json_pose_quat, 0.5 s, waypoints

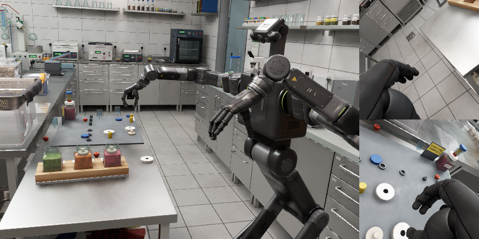R 454 -637 174, 3 -2 -100, 81 -58 4, 30, tips 15 24 125, 24 69 125, 6 69 125, -10 40 66, -22 39 60. L 399 337 305, 0 0 -100, -97 25 0, 96, tips 15 12 123, 21 -106 124, 4 -106 125, -13 -107 122, -28 -104 102. Base. Camera 894 1096 585, -38 -89 -26, -92 38 5
{"right": {"position": [0.454, -0.637, 0.174], "rotation": [0.017, 0.888, 0.459, 0.010], "gripper": 0.030, "thumb": [0.015, 0.024, 0.125], "index": [0.024, 0.069, 0.125], "middle": [0.006, 0.069, 0.125], "ring": [-0.010, 0.040, 0.066], "little": [-0.022, 0.039, 0.060]}, "left": {"position": [0.399, 0.337, 0.305], "rotation": [0.001, -0.614, 0.789, 0.001], "gripper": 0.096, "thumb": [0.015, 0.012, 0.123], "index": [0.021, -0.106, 0.124], "middle": [0.004, -0.106, 0.125], "ring": [-0.013, -0.107, 0.122], "little": [-0.028, -0.104, 0.102]}, "base": [0.000, 0.000, 0.000]}

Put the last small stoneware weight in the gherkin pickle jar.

{"right": {"position": [0.451, -0.609, 0.057], "rotation": [0.000, 0.890, 0.455, -0.002], "thumb": [0.015, 0.024, 0.124], "index": [0.024, 0.070, 0.125], "middle": [0.006, 0.070, 0.125], "ring": [-0.010, 0.040, 0.065]}, "left": {"position": [0.400, 0.337, 0.305]}}
